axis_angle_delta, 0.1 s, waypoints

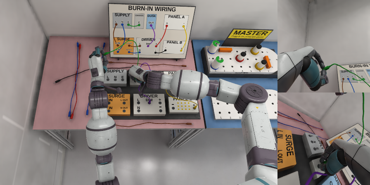R 783 -33 69, 18 -9 -98, 88 45 12, 0, tips 22 47 152, 33 68 154, 8 64 154. L 843 139 303, 83 -37 -42, -52 -26 -81, 0, tips 26 -44 134, 29 -68 135, 9 -55 78. Base. Camera 216 198 1201, 38 -18 -91, -28 -96 7

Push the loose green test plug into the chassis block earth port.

right position: 0.0 -0.1 -0.4; rotation: -0.22 0.95 -0.21 0.2; thumb: 0.0 0.5 -0.2; index: -0.1 -0.3 -0.1; middle: 0.0 -0.2 -0.1
left position: 0.1 0.0 0.0; thumb: 0.1 -1.1 -0.5; index: 0.2 1.1 -0.7; middle: 0.0 0.0 0.0
base: 0.0 0.0 0.0
